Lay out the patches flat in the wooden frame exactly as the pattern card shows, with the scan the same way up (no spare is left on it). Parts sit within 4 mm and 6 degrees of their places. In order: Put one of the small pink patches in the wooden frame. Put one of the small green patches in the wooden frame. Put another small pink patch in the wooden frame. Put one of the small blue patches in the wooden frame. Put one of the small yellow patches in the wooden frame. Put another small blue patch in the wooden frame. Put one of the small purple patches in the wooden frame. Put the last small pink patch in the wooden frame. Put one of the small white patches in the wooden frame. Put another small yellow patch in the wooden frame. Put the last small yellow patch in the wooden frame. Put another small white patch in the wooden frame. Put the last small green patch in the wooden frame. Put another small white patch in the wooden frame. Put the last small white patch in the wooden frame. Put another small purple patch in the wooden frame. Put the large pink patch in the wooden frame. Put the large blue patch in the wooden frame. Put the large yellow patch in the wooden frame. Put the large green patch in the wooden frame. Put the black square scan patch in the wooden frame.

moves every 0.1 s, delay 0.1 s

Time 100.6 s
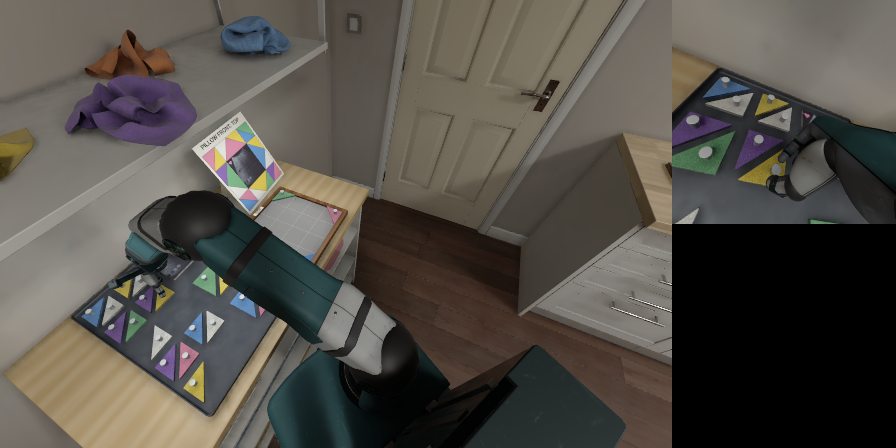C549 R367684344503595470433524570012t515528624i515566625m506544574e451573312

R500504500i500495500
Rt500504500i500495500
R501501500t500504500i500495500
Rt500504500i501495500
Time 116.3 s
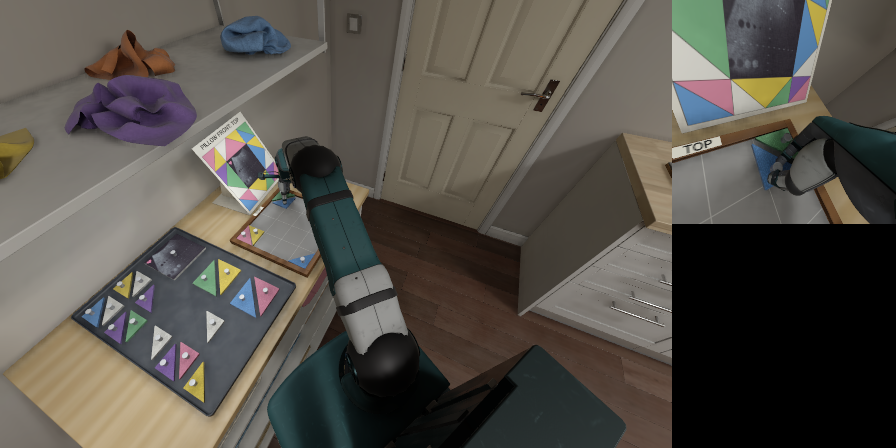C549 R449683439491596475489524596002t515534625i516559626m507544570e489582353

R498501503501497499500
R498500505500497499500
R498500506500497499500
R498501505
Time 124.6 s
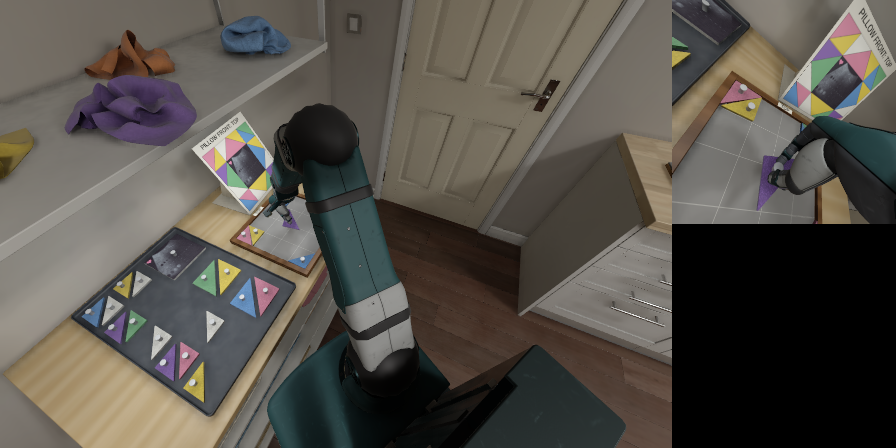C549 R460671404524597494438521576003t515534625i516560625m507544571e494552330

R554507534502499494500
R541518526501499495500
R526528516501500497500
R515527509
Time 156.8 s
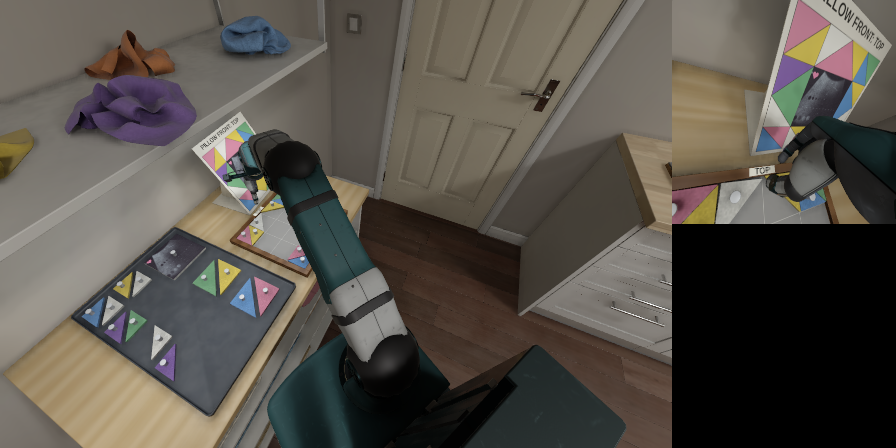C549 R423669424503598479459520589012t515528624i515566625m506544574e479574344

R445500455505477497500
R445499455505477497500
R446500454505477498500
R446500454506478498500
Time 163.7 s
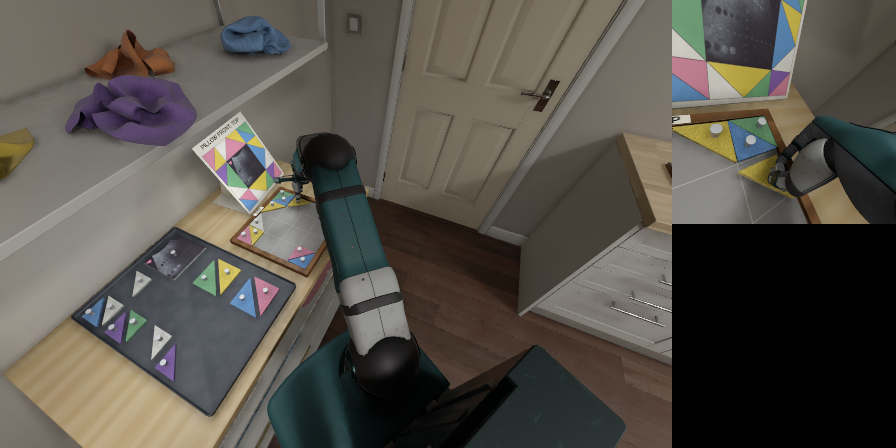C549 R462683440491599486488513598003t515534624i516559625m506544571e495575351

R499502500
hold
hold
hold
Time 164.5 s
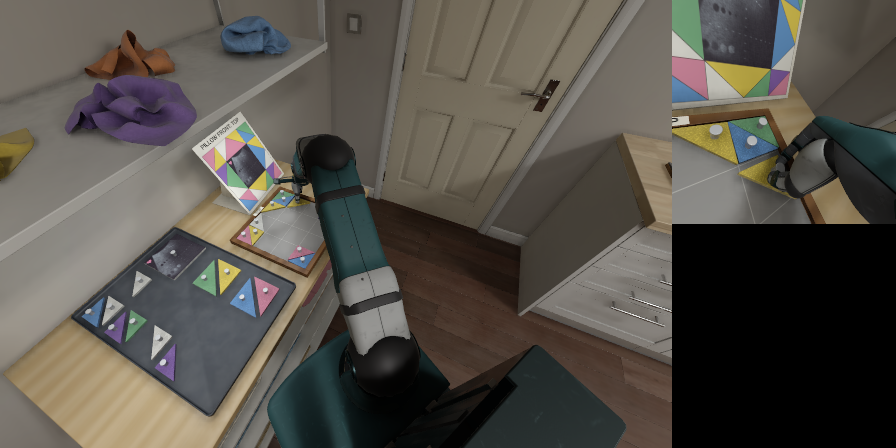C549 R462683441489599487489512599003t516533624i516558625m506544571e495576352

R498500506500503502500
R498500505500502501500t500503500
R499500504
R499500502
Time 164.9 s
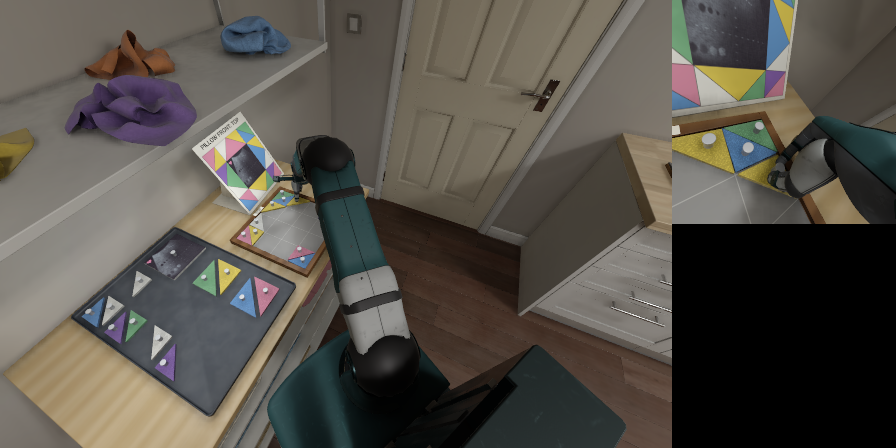C549 R461684443487598487493512599003t516533624i516558625m506544571e495577352

R500500501
hold
hold
hold
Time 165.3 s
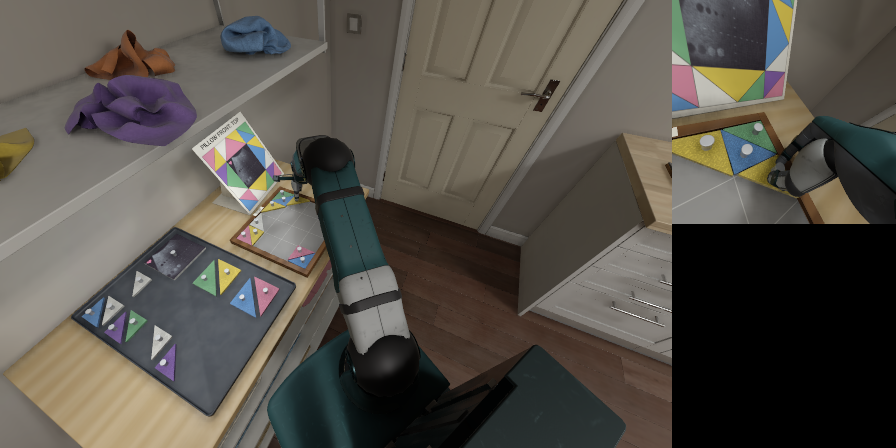C549 R461683443487598487493512599002t516534624i516558625m506544571e494578353

Rt500501500i500499500
Rt500499500i500499500
Rt500498500i500502500
Rt500496500i500505500
hold
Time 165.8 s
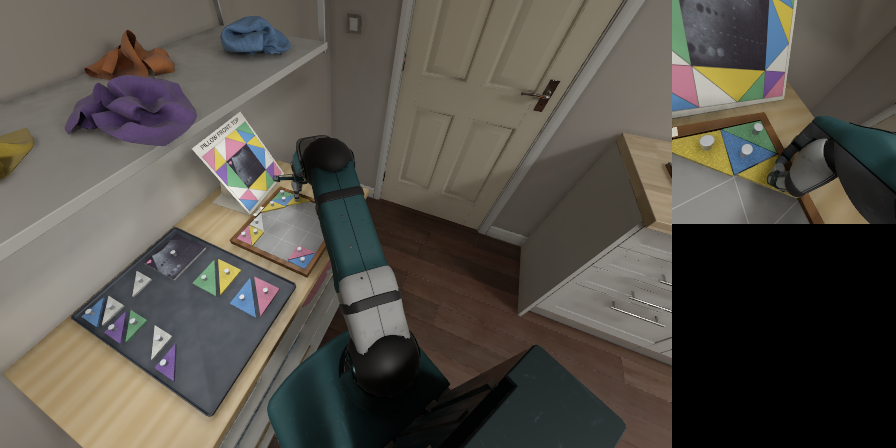C549 R461683443487598487493512599004t516532625i516558625m506544571e495578353

hold
Ri499502500m500500501
Rm500500502
R500495500t499499500i499502500
R499485500m500500502
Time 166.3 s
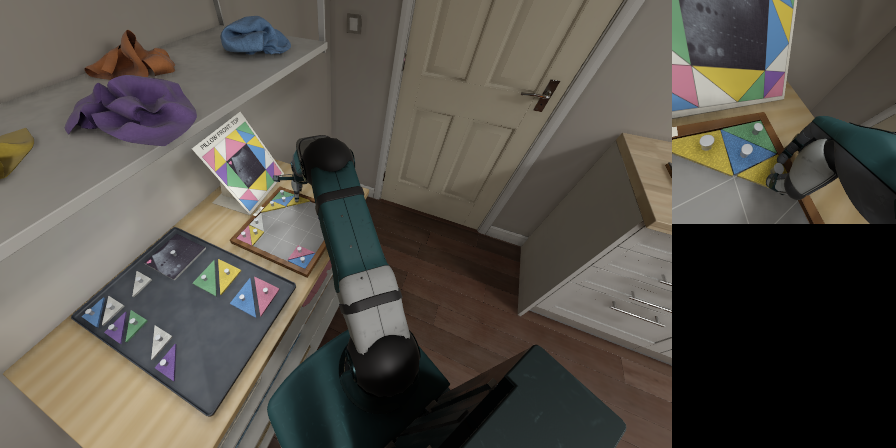C549 R461683443487598487493512599009t516529625i515563625m506544571e495578353

R494473496
R485465488499498501500m500500502
R472468478499496501500
R459483468498494501500
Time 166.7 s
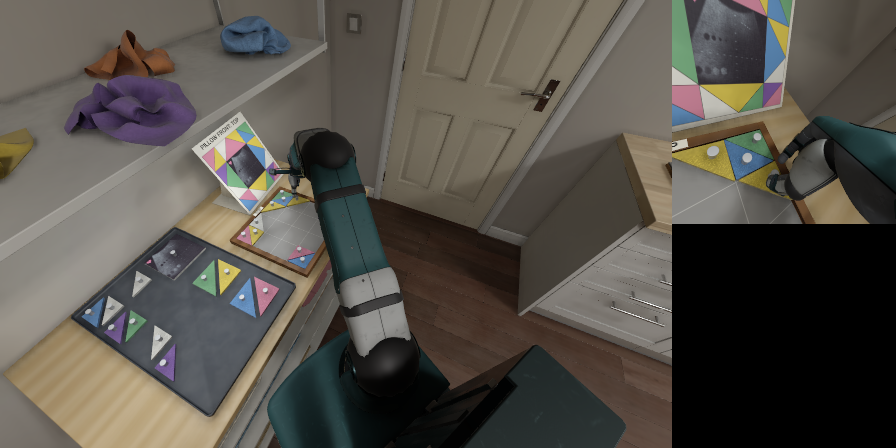C549 R458674441486598487492512599011t515529625i515565625m506544573e494572349

R450495462498493501500
R447499460498492501500
R447500459498492501500
R446500459498492501500
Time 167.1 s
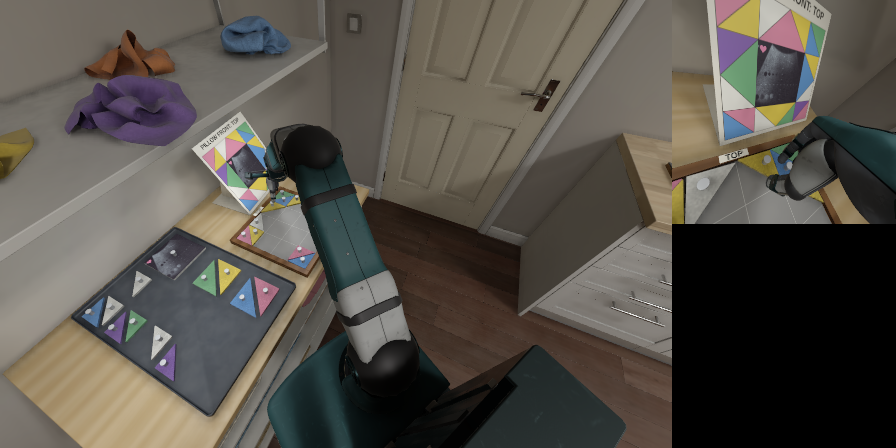C549 R439669427486598484482514597011t515529625i515565625m506544574e487566341

R446500459498492501500
R446500458498492501500
R446500458498492501500
R446500458498492501500
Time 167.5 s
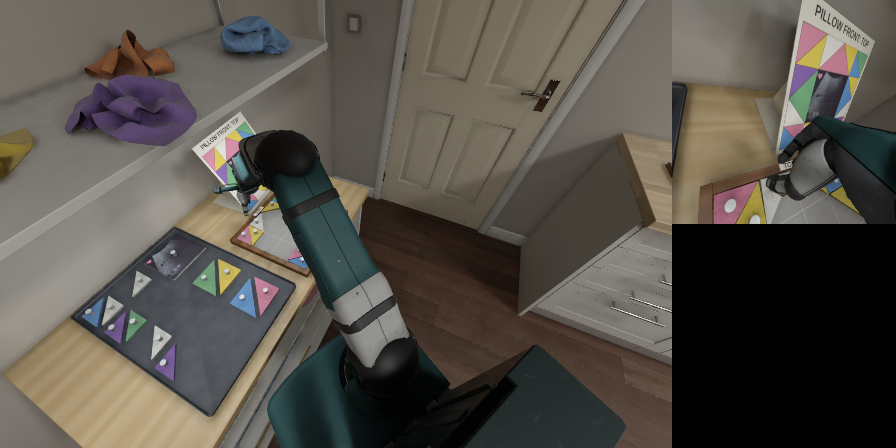C549 R418669410487597479471516594011t515529625i515565625m506544574e478564335

R446500459498492501500
R446500458498492500500
R446500458497492500500
R446500458498492501500
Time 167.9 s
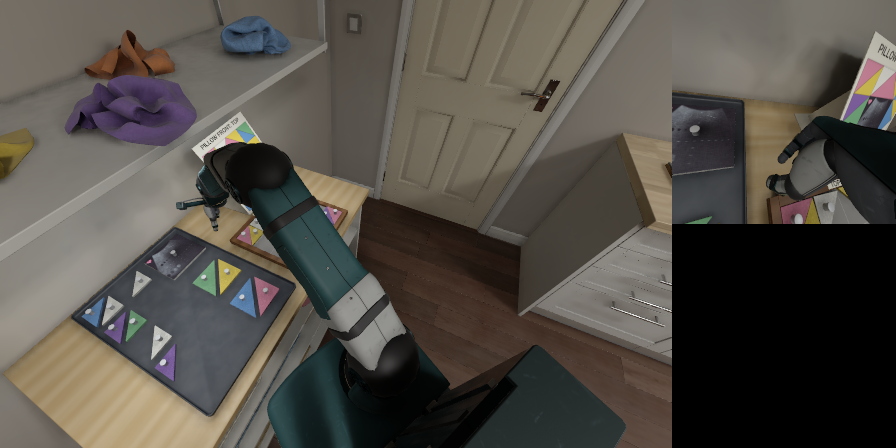C549 R396669394489596475460519590011t515529625i515565625m506544574e468566329

R446500458498492501500
R446500458498493501500
R447500459498493500500
R447500458498493500500
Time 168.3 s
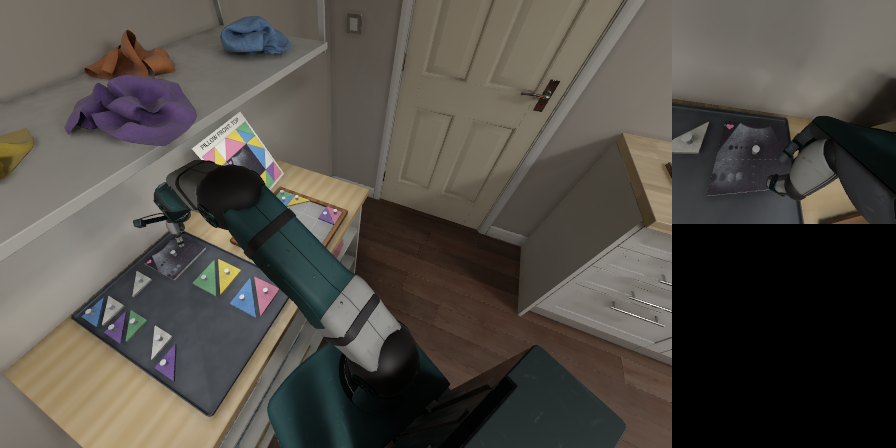C549 R373669377492595471450521584011t515529625i515565625m506544574e458572323

R448503459498494501500
R451510461498495501500
R461517469499496500500
R475524480499497500500
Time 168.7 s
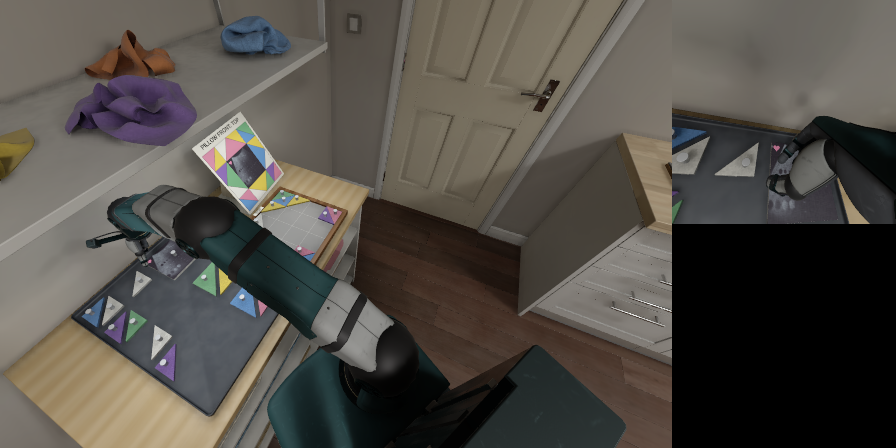C549 R352671361495594468442524578011t515529625i515565625m506544574e447584318

R488523490
R496514497
R499505499
R500502499
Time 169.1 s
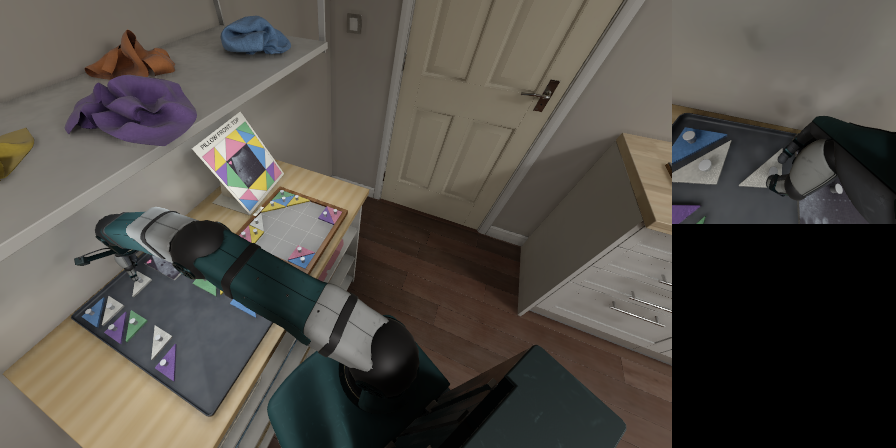C549 R345679355496594466440525576011t515529625i515565625m506544574e443594316

R500502500
R500501500
hold
hold
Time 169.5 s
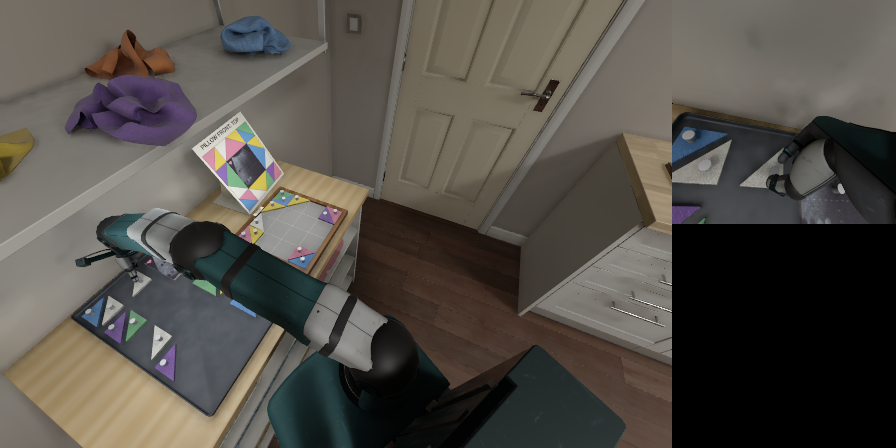C549 R345680355495594466440524576011t515529625i515565625m506544574e443594316

R501505500
R501510501
R500513501
R500511501t500506500i500495500
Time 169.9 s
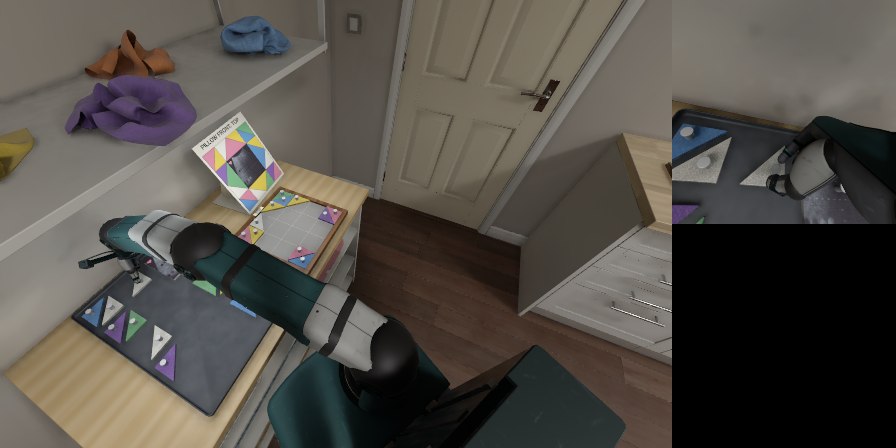C549 R345683355496594466440524576011t515529625i515565625m506544574e442595317

R500508500
Ri500495500
R500501500t500505500i501494500
Rt500501500i500498500
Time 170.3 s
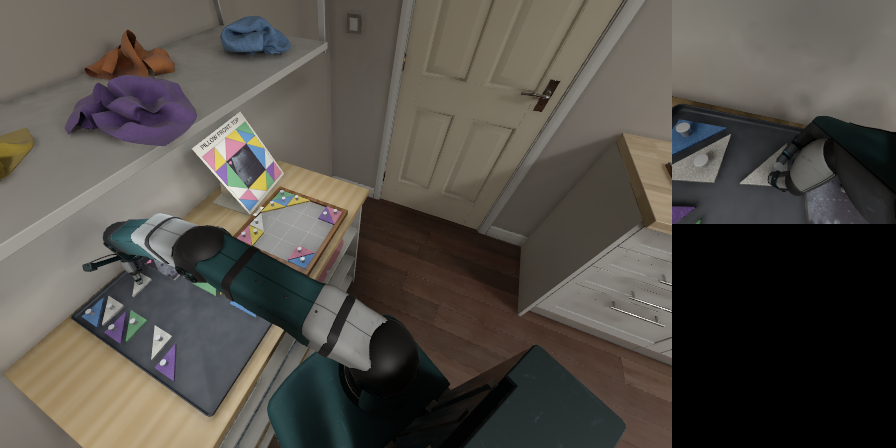C549 R345685355495594467440524576004t515533625i515561626m506544574e442597317

Rt500503499i500497499m500500498
hold
Rm500499497
hold
R500498500
R501488501
R505477502
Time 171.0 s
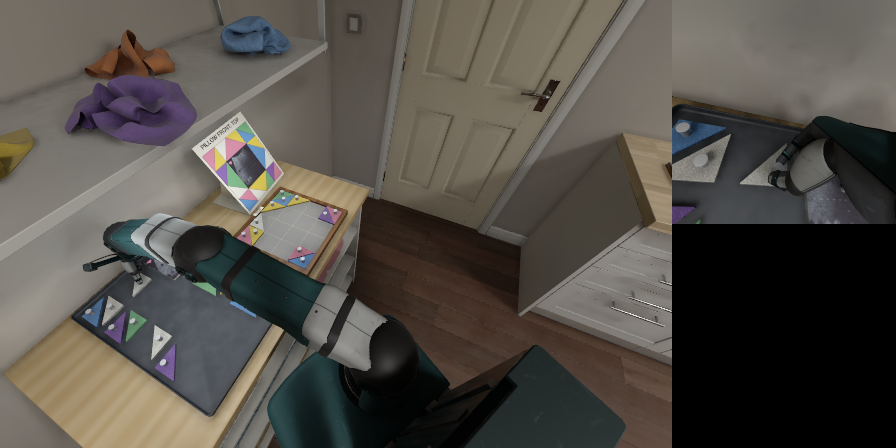C549 R345685355495594467440524576002t515534625i516560626m506543572e442597317

R516467509502499499500
R529464516503498499500
R543474524504497498500
R553488529504497497500
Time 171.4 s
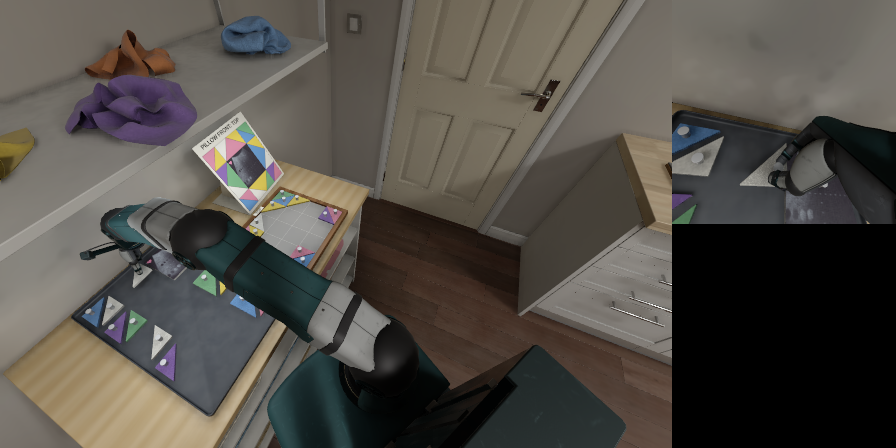C549 R352674359496595469439523576002t515534624i516560626m506543571e447585317

R557498532505497496500
R558500533505497496500
R558500533505497496500
R558499533504498495500
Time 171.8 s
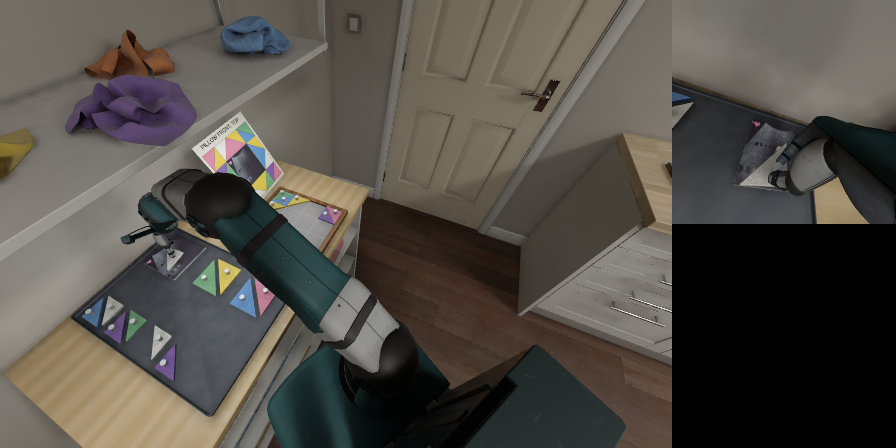C549 R374671371501597475437520575002t515534624i516560626m506543571e458570321

R559499533504498495500
R559500533504498495500
R559500533504499495500
R558500534504499495500
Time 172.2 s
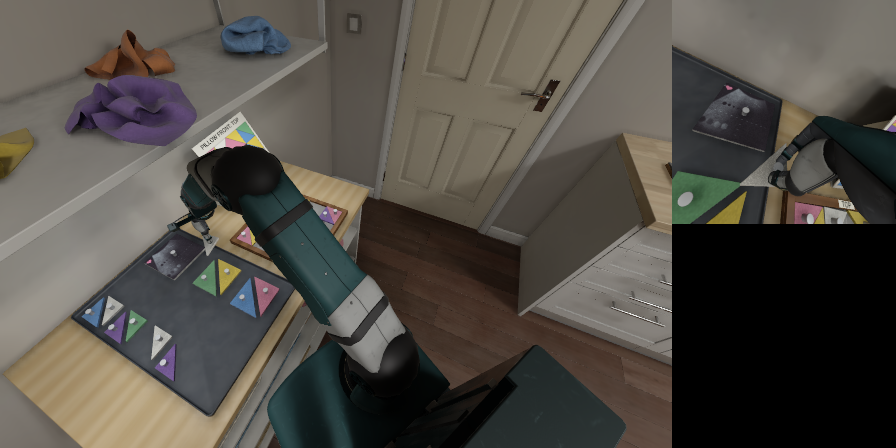C549 R399671384508598482436519574002t515534624i516560626m506543571e469563325

R559500534504499495500
R559500534504499495500
R559499534503500495500
R560500533503500495500
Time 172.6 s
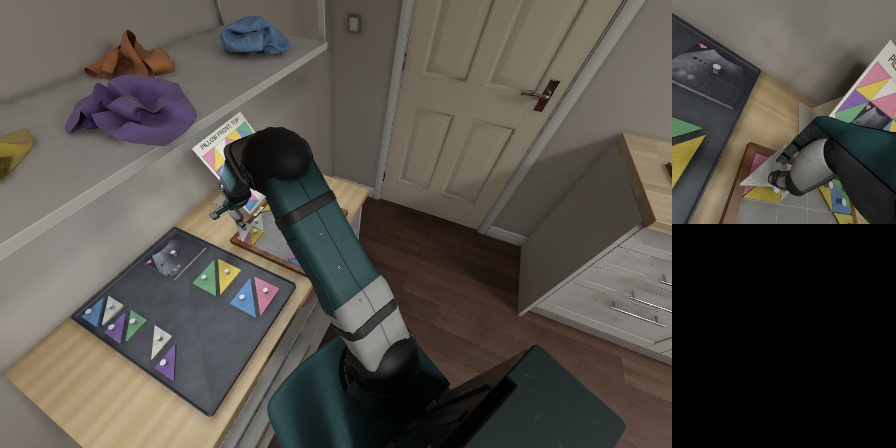C549 R423671397515598487436519575002t515534624i516560626m506543571e479559330

R559500534503500495500
R559500534503500494500
R560500534502500494500
R560500533502500494500
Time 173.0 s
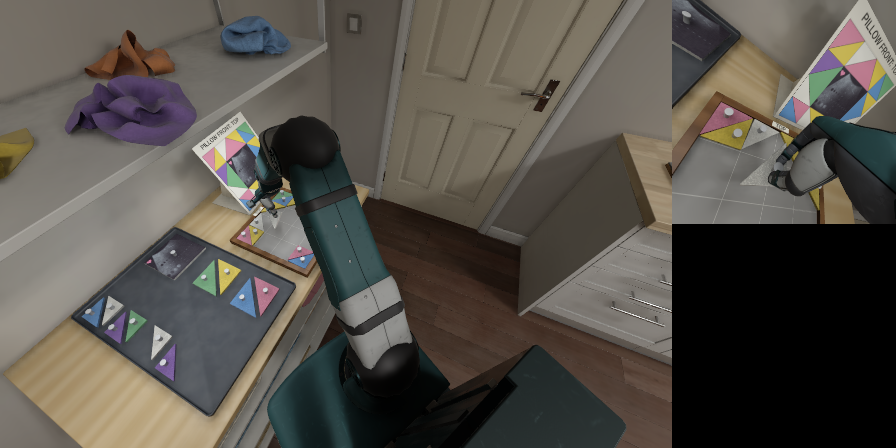C549 R447671411522597491438521576002t515534624i516560626m506543571e488558335

R559502532502499494500
R555507531502499495500
R540519523502500496500
R525527514
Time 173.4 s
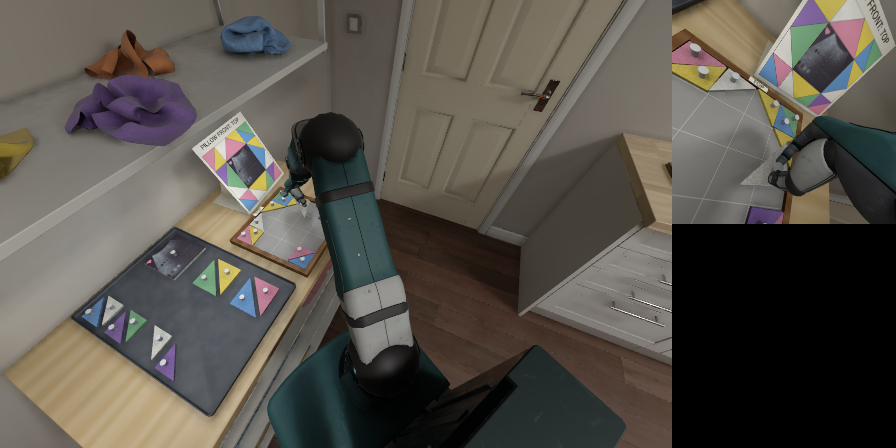C549 R471672424530595494439524576002t515534624i516560626m506543571e497560341

R513526507
R508519505
R505511503500500500500
R503505502
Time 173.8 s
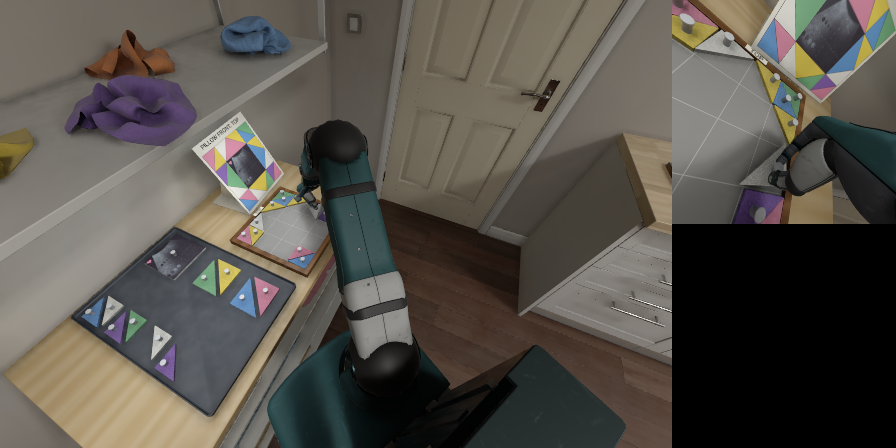C549 R478682428531595495440524576002t515534624i516560626m506543571e499566346

R501502501t502502499m500500499
hold
hold
hold
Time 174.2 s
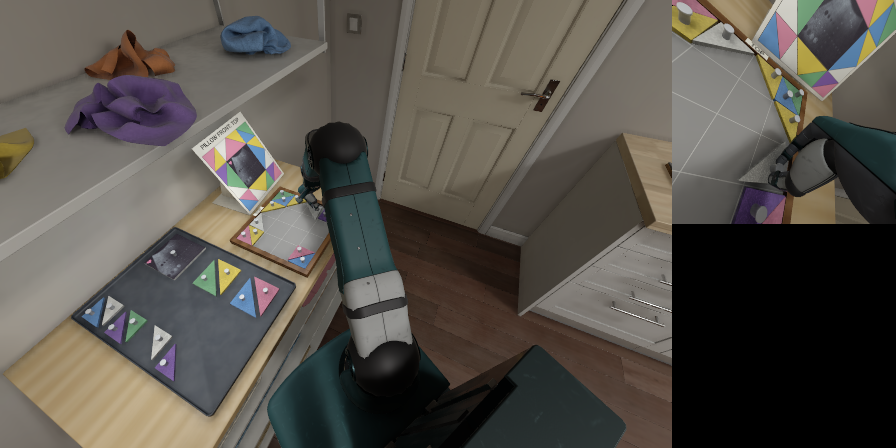C549 R479683428532595494440524576003t515533624i516559625m507543571e499567347

R502500501500502501500
R503500502499504501500
R503500503499505502500
R503500503499506502500
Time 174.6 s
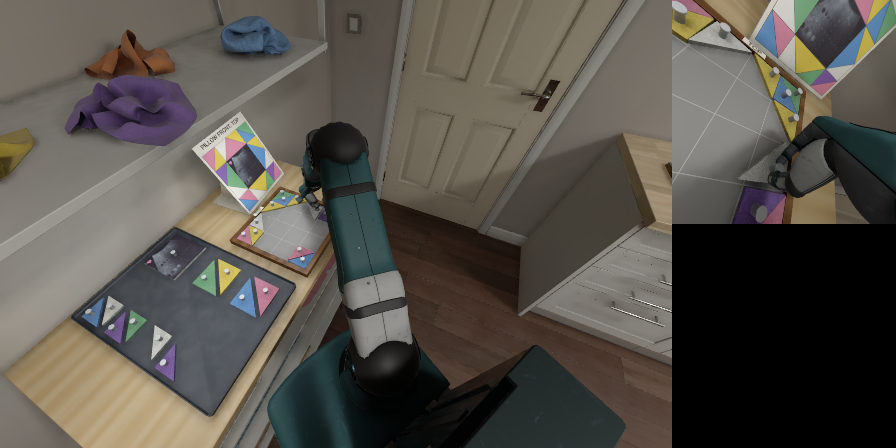C549 R479683429531595493442524578003t515533624i516559625m507543571e499568348

R504500504499506502500
R505500504499506502500
R506500505499505501500
R507500505499504501500
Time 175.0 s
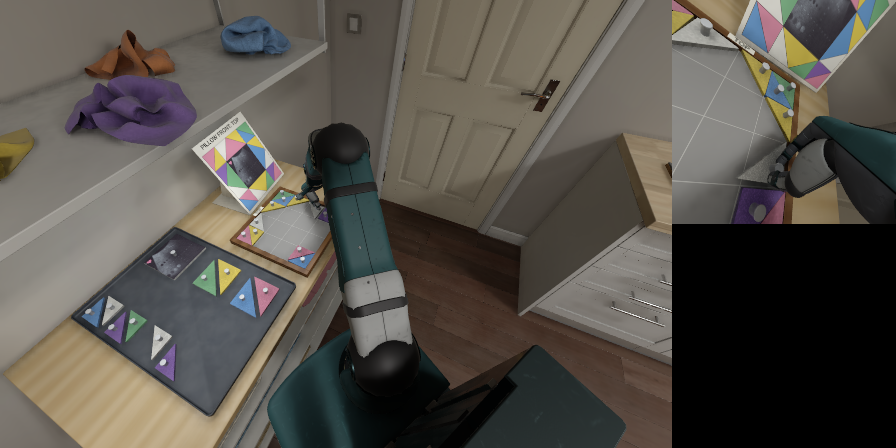C549 R481683430527596489448524582003t515533624i516559625m507543571e500568348

R505500504
hold
hold
R501500500
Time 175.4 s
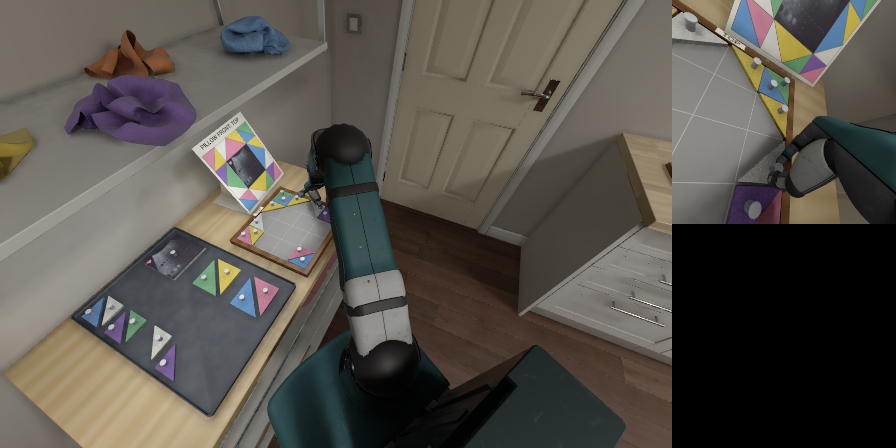C549 R482683431526596487451524584003t515533624i516559625m507543571e501569349

hold
hold
hold
R501500500500499499500
R501500500501497499500
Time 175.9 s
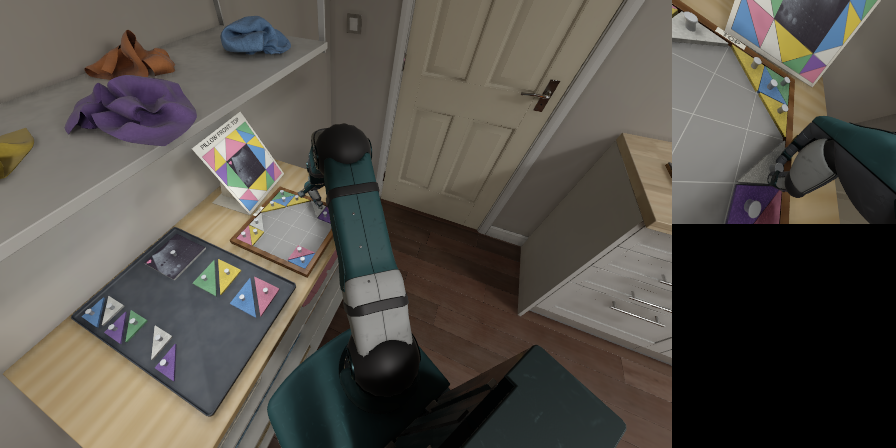C549 R483683431526596488451524584003t515533624i516559625m507543571e501569349

R501500500501497499500
R500500500501497499500
R500500501500498499500
hold
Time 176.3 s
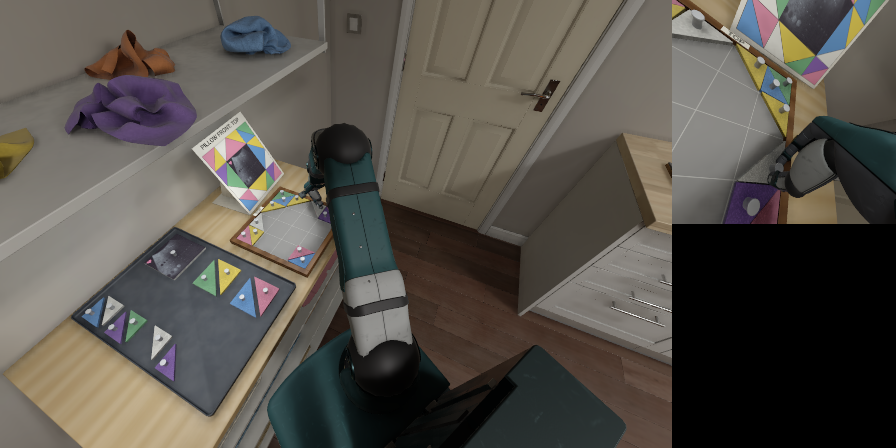C549 R483683431528596490448524582003t515533624i516559625m507543571e501569349

hold
hold
Rt500502500i500499500
Rt500499500i500499500
Rt500498500i500502500
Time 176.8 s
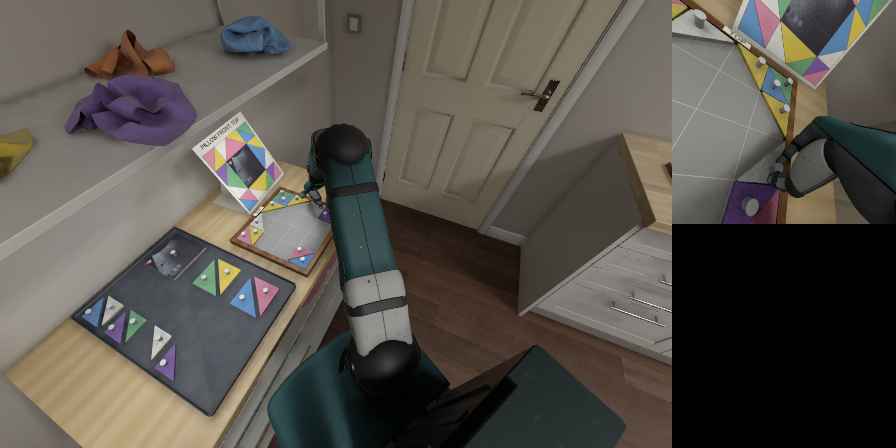C549 R483683432528595490448524582003t515532624i516559626m507543571e501569349

Rt500496500i499504500
hold
Rt500499500i499504500m500500501
Ri500503500
Ri500503500
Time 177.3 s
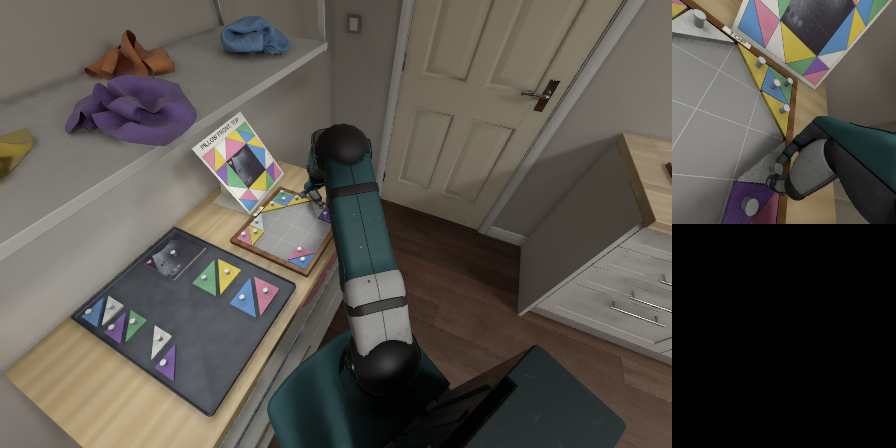C549 R483683432528595490448524582009t515529624i515562625m507543571e501569349

R500495500t500499500i500504500
R500484499t500499500
R494473494500500501500i500502500m500500501
R483465485500500502500i499500500m500500502
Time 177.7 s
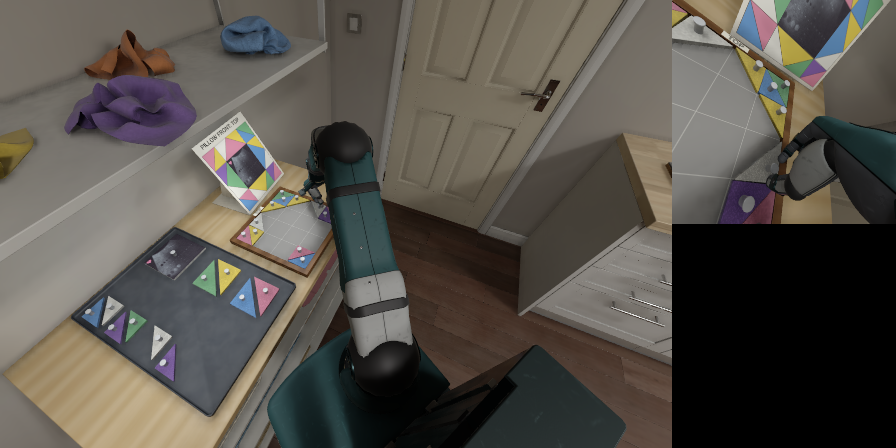C549 R483679431528595490448524582011t515529624i515566625m507543572e501568348

R470470474500500503500i500499500
R458484463499500504500
R451495456498500505500
R449499454498500505500m500500501
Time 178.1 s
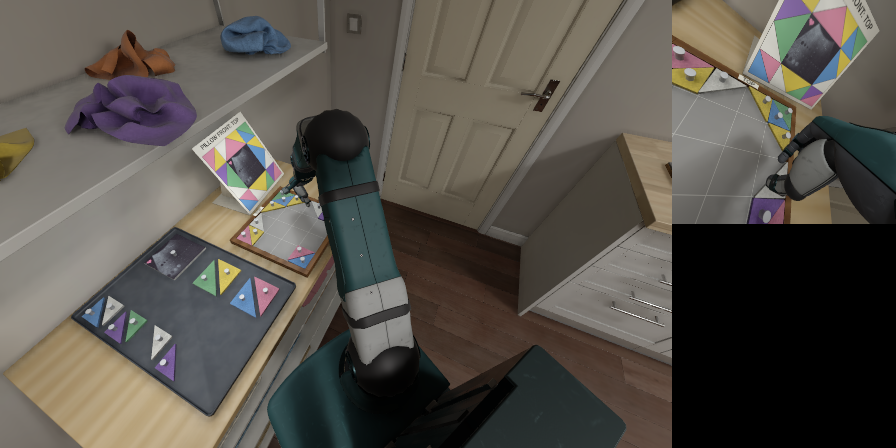C549 R469669419523597489446522581011t515529624i515566625m507543573e498558339

R448500454498500506500
R447500454498500506500
R447500454497499505500
R447501453497498505500
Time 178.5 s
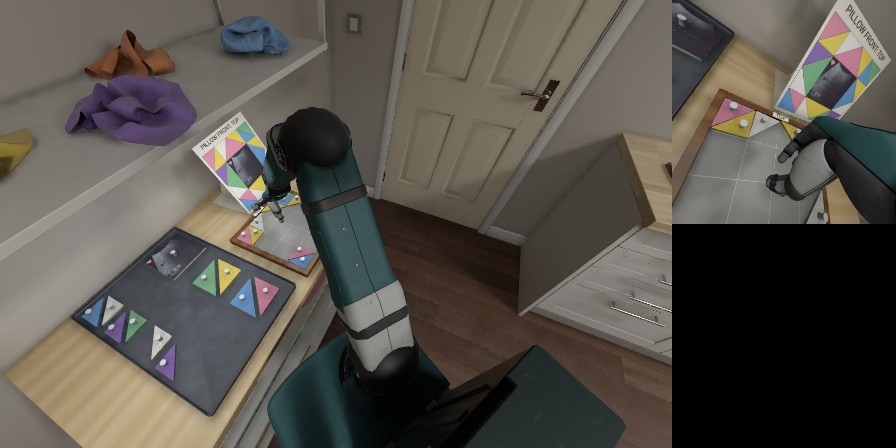C549 R448669401516598487444519581010t515529624i515565625m507543574e491553330

R447500453497498505500
R446500453497498505500
R446500453496498505500
R446500453496498505500
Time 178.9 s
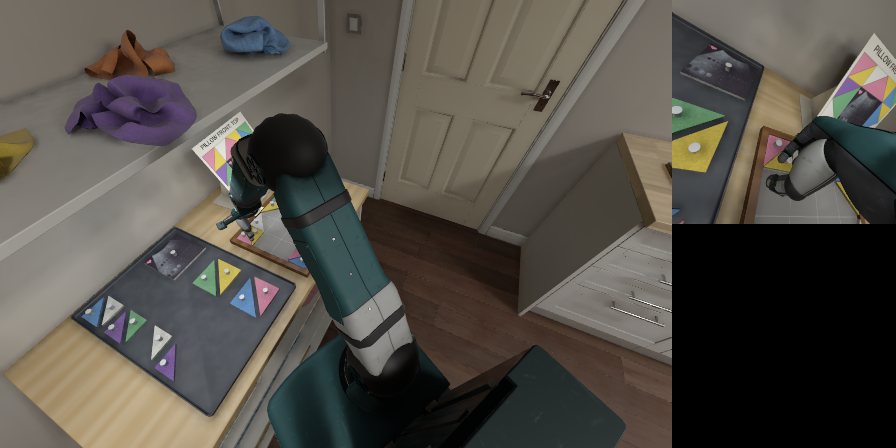C549 R426669382509598484440519578010t515529624i515565625m507543574e483551323

R447500453496498505500
R447500453496498505500
R446500453495499504500
R447500453495499504500
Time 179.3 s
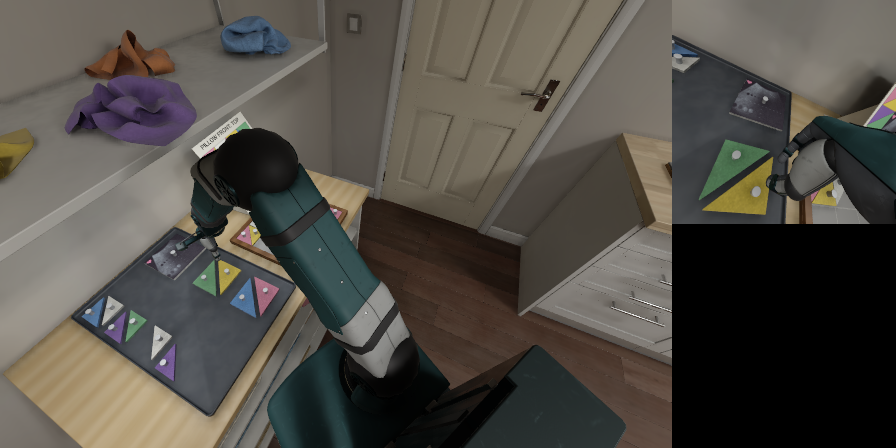C549 R404669363504598478437519575010t515529624i515565625m507543574e474552316

R447500453495499504500
R447500453495499504500
R447500453495500504500
R448501453495500504500
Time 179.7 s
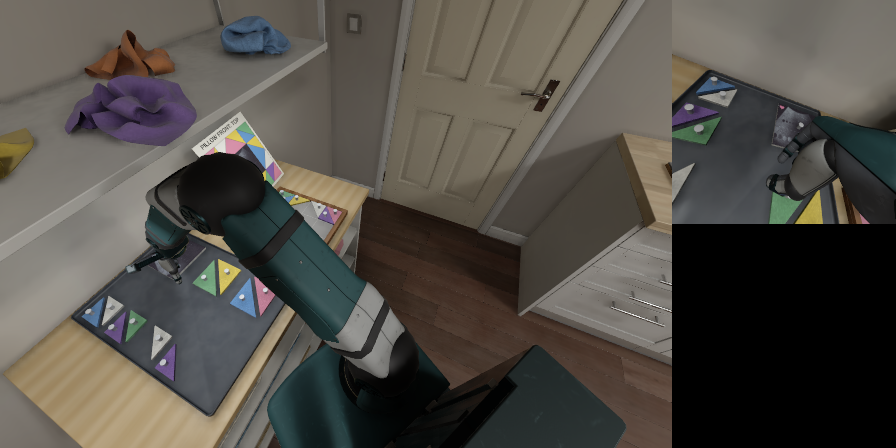C549 R382669345499596471435521573010t515529624i515565625m507543574e465556310

R449504454495500504500
R451508456495501503500
R461516465496501502500
R475525477497501502500
